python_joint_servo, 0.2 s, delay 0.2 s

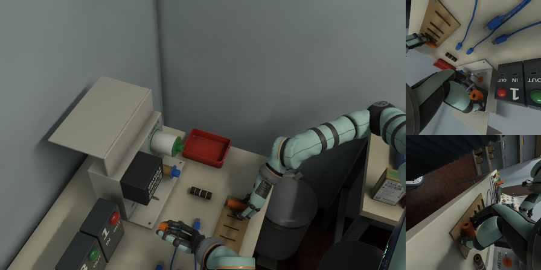R joints 36 57 -48 119 84 -52 -45, 418 -123 21, 45 11 -88, -23 97 0, 33, tips 13 17 104, 17 63 105, 3 62 105. L joints 88 55 -101 131 25 -87 10, 511 110 165, 98 22 0, -17 73 67, 20, tips 12 -22 104, 18 -55 105, 4 -56 105. Torso joints 236. Base. Camera 245 416 968, 33 -56 -76, -84 -54 3
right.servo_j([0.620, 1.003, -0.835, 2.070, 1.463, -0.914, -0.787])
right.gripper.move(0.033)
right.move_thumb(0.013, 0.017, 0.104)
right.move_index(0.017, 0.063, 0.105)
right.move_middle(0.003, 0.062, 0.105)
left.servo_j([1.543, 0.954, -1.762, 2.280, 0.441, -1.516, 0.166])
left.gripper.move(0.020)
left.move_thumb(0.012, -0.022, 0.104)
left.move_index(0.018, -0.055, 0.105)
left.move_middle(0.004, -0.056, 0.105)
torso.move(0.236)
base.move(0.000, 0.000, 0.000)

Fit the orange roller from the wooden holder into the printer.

right.servo_j([0.620, 1.004, -0.834, 2.071, 1.461, -0.915, -0.785])
right.gripper.move(0.024)
right.move_thumb(0.013, 0.023, 0.104)
right.move_index(0.017, 0.059, 0.105)
right.move_middle(0.003, 0.058, 0.105)
left.servo_j([1.542, 0.953, -1.762, 2.280, 0.440, -1.516, 0.167])
left.gripper.move(0.005)
left.move_thumb(0.014, -0.031, 0.102)
left.move_index(0.017, -0.050, 0.103)
left.move_middle(0.003, -0.051, 0.104)
